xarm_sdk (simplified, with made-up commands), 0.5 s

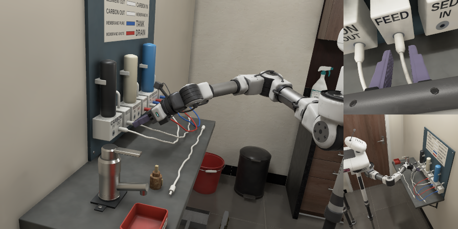R 862 -95 107, 82 -5 -57, -6 -100 -1, 25. Camera 569 838 466, 17 -93 -31, -98 -20 7
arm.set_servo_cartesian([861.7, -95.0, 107.4, -179.2, -55.4, -4.1])
arm.set_gripper_position(196)

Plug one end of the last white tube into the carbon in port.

arm.set_servo_cartesian([808.6, -68.1, 140.0, -179.3, -55.4, 9.0])
